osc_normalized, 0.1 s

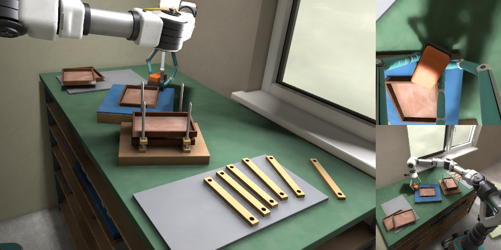R 502 -596 860, -6 7 -100, -65 -76 -1, 37, tips 0 -44 198, 9 12 195, -8 13 195. Base. Camera -731 -481 1290, 88 -17 -44, -15 -98 8

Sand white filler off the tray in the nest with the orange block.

[0.030, -0.060, 0.010, 0.000, 0.000, 0.000, 0.75, 0.000, 0.000, 0.000, 0.000, 0.000, 0.000, 0.000, 0.000, 0.000, 0.000, 0.000, 0.000]
